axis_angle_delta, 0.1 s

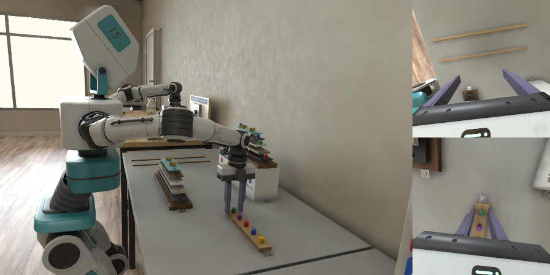R 491 -370 29, 0 0 -100, 100 -9 0, 40. L 469 269 179, 0 0 -100, 100 -9 0, 128. Base. Camera -3 -1174 477, 41 89 -20, 91 -41 4

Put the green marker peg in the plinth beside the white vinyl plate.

right rotation: 0.22 -0.97 -0.05 0.1; gripper: 0.0
base: 0.0 0.0 0.0
